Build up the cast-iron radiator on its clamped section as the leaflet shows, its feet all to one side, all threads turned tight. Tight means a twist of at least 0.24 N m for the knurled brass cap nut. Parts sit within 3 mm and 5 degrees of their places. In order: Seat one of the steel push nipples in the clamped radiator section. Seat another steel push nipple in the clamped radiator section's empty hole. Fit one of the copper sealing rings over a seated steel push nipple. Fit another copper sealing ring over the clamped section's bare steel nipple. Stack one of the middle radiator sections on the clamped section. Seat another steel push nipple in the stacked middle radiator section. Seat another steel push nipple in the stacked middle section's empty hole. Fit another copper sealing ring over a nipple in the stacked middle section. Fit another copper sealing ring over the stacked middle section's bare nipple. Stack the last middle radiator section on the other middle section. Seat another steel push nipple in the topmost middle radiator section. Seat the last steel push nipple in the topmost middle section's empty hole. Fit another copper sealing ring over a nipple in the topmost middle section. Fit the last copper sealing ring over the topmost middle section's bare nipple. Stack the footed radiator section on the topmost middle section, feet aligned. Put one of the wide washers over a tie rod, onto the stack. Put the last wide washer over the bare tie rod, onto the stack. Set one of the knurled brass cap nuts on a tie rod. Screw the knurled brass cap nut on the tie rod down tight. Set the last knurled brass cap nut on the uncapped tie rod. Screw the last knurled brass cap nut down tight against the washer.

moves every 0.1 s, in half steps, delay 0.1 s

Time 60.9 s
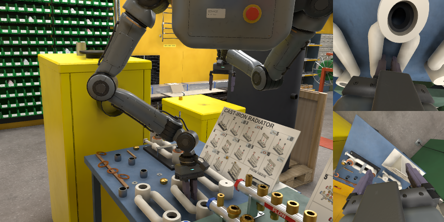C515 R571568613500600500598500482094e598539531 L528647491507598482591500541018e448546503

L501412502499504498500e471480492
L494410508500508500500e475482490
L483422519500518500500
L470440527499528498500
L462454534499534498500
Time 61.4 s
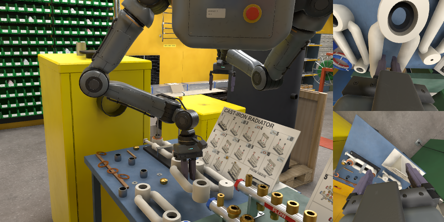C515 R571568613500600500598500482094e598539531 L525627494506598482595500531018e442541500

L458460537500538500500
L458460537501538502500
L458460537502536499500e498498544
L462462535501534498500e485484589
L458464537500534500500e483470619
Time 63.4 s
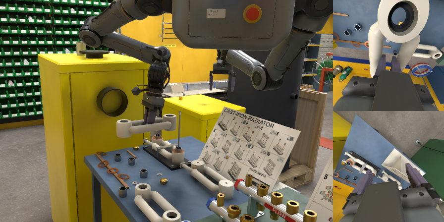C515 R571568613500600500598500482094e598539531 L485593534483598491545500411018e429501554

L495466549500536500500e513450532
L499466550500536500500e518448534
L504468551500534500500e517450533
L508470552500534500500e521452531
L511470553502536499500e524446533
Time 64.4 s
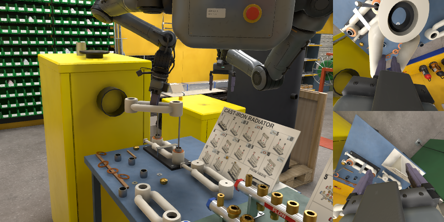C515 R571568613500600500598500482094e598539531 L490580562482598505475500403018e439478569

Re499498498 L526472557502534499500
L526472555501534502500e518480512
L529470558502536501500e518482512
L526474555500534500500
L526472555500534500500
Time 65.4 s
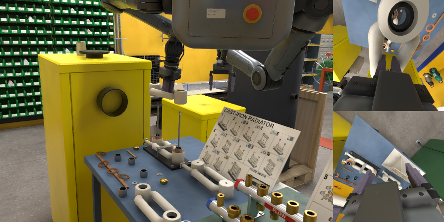C515 R571568613500600500598500482094e598539531 L504571592489598516419500442018e447468575

L507528517500508500500
L501524504
L500502500502500499500
hold
hold
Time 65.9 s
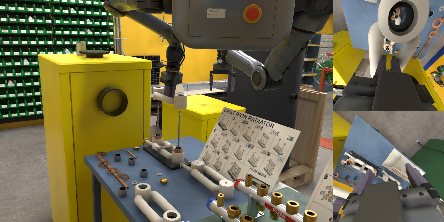C515 R571568613500600500598500482094e598539531 L506577595491598516415500448018e449472577

L501490502
L501492502
L501516504
L501546504501500502500
L500570500
L500582500
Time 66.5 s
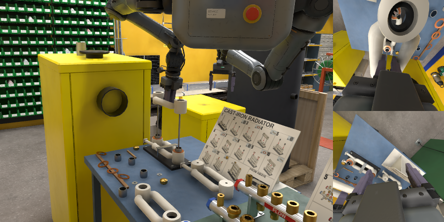C515 R571568613500600500598500482094e598539531 L506585596490598516415500448018e451475577

L498588501
L498588501
L498588501e527550501
L498586501e527548499
L501570502e524542497
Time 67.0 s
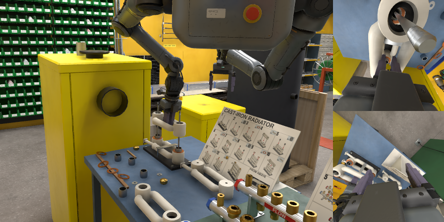C515 R571568613500600500598500482094e598539531 L506613595490598516415500448018e458491578

L500552500e518532497
L499524502e508514498
hold
L499490502
hold
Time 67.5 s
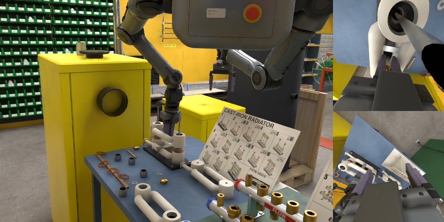C515 R571568613500600500598500482094e598539531 L506624595490598516415500448018e462499577

hold
hold
hold
L501492502502502499500
L499494502
L498498501e490508493
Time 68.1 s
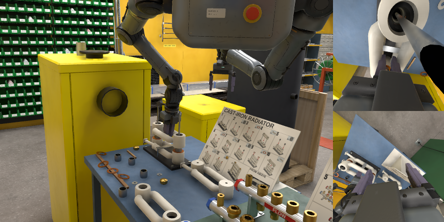C515 R571568613500600500598500482094e598539531 L506624595490598517414501448018e462500577

L499500502e487512491
L500500500e492510494
L501500502
L501500502
L499500502
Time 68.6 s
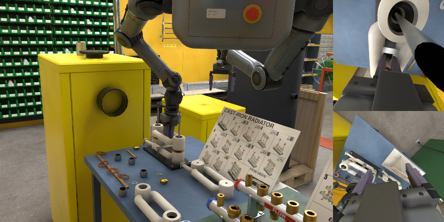C515 R571568613500600500598500482094e598539531 L506627595490598517414500448018e461503576

L501500502
L501500502
L501500502
L501500502
L501500502
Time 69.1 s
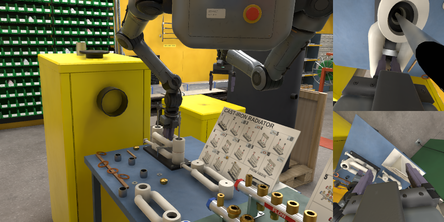C515 R571568613500600500598500482094e598539531 L506629595490598517414500448018e462505575

hold
hold
L499500502500500500491
hold
hold
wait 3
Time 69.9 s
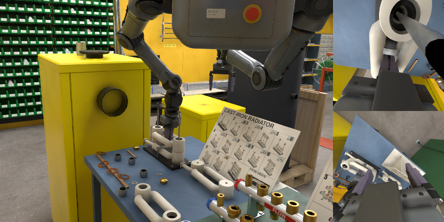C515 R571568613500600500598500482094e598539531 L506629596490598517415500448007e463505575

hold
L499500498
hold
hold
L499470498
L499440496499500498540
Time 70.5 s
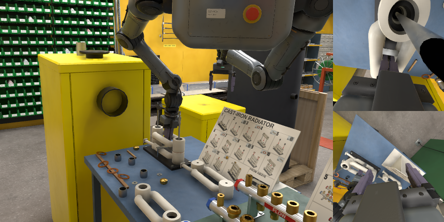C515 R571568613500600500598500482094e598539531 L506629595490598517414500448007e463505575

L492432486495500495540
L484442465488500493540
L476464442478500487540
L469488426472500483540e438478472
L465502418470500481535
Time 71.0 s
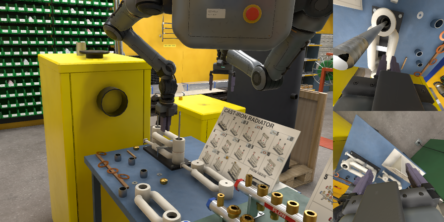C515 R571568613500600500598500482094e598539531 L502614586498600505415501448021e450495573

L467506418468500482500
L467512420468500482500
L468520422467500480500
L469528426467500480500
L469534428470500481500
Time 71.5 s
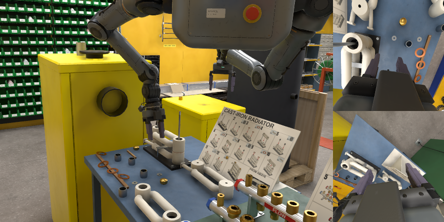C515 R571568613500600500598500482094e598539531 L492618564515596475415500448049e436495563

L470540429470500481500
L471542431470500481500e506532490
L472542435470500481500e512538492
L473540441472500483500e515548486
L481542455480500487500e519548486
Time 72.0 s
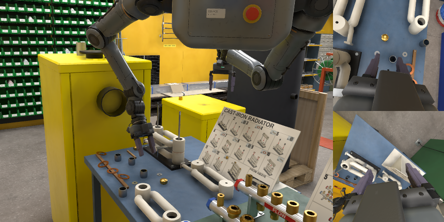C515 R571568613500600500598500482094e598539531 L484629545531580449415500448049e436503559

L491540474488500493500
L497524490
L498508499
hold
hold
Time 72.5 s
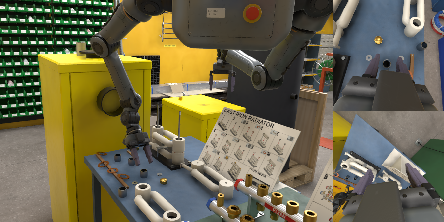C515 R571568613500600500598500482094e598539531 L482636540535574443415500448049e440512557

hold
L498518501
L498536501
L499538498
L500532500
L499526502
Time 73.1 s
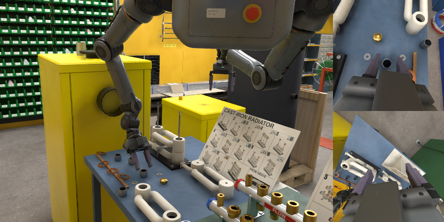C515 R571568613500600500598500482094e598539531 L482642539535574443415500448049e444517557

L500522500
L500512500
hold
hold
L500500500500500500460
